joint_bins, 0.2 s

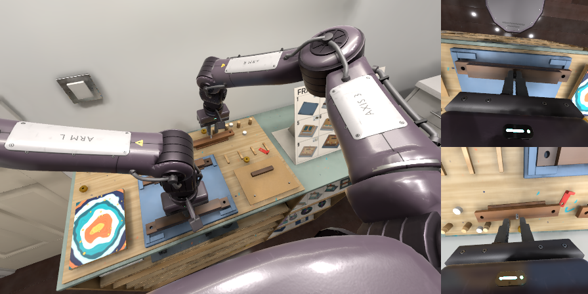R joints 101 21 -125 68 -58 15 -42, 628 -178 83, 14 1 -99, -4 100 0, 22. L joints 101 8 -112 112 -69 3 13, 340 -6 84, 0 4 -100, 0 100 4, 5. Torso joints 818. Base. Camera 128 -27 632, 58 -22 -78, -35 -94 0

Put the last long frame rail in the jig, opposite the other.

128 128 128 128 128 128 128 50 125 127 126 125 129 127 126 1 128 128 128 128
